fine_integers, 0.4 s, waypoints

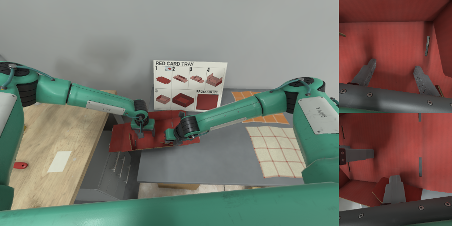R 464 -22 892, 18 44 -88, 14 -90 -42, 0. L 525 96 875, 1 0 -100, 16 99 0, 76. Base. Head -4 50. Camera 131 -6 1526, 63 -5 -77, -8 -100 0
46404,-2182,89177,-26764,-1345,-2914,0,52493,9611,87471,2469,31248,-20,7594,0,0,0,-759,8782

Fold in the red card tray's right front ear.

48854,-3559,90005,-26763,-1347,-2903,0,52264,9667,86597,2577,31306,-22,7582,-1,0,0,-759,8782
